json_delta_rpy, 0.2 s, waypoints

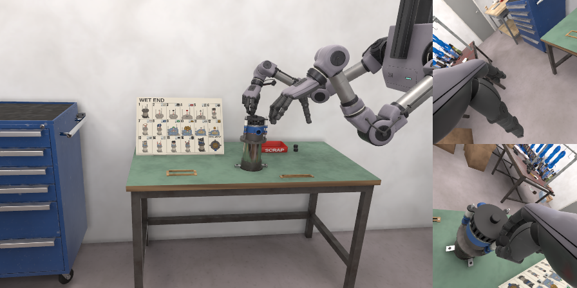R 587 -409 287, 1 -1 -100, 57 82 0, 22, tips 15 28 124, 22 65 126, 5 65 125, -11 40 66, -27 38 59. L 590 285 412, 0 0 -100, -100 0 0, 96, tips 15 12 123, 26 -105 124, 5 -106 125, -16 -106 122, -40 -102 103. Base. Camera 901 1314 653, -7 -95 -30, -100 6 4

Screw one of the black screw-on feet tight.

{"right": {"position": {"x": -0.6, "y": 0.5, "z": 0.9}, "rotation": {"roll": 0.5, "pitch": 0.3, "yaw": 9.2}, "grip": 0.19, "thumb": {"thumb_x": 0.1, "thumb_y": 3.5, "thumb_z": -1.0}, "index": {"index_x": 0.3, "index_y": -1.9, "index_z": -0.3}, "middle": {"middle_x": 0.0, "middle_y": -1.5, "middle_z": -0.3}, "ring": {"ring_x": -0.2, "ring_y": 0.1, "ring_z": -0.5}, "little": {"little_x": 0.0, "little_y": 0.1, "little_z": -0.9}}, "left": {"position": {"x": -0.3, "y": 0.3, "z": 0.0}, "rotation": {"roll": 0.0, "pitch": 0.1, "yaw": 0.0}, "thumb": {"thumb_x": 0.0, "thumb_y": -0.1, "thumb_z": 0.0}, "index": {"index_x": 0.0, "index_y": 0.1, "index_z": 0.0}}, "base": {"forward": 0.1, "left": 0.0, "turn_left": 0.0}}
